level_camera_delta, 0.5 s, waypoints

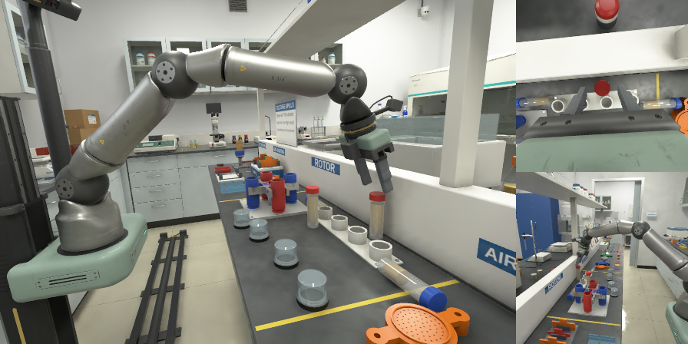R 254 149 549, 34 94 8, 23 0 -97, 58. Camera 283, -1 20 98, 100 5 0

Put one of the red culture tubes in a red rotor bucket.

R504530501
